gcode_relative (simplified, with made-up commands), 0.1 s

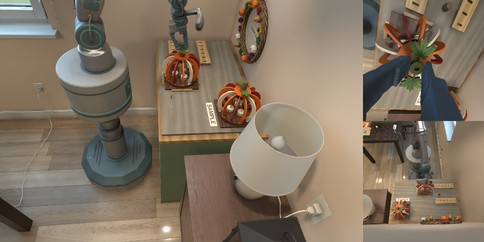R 466 81 1051, 21 1 -98, 98 4 21, 24. Base. Camera 321 -987 1755, 10 63 -77, 99 -8 6

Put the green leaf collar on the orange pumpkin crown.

G91 G1 X0.3 Y-0.1 Z-0.9 A-0.1 B0.3 C-0.2 S18.6
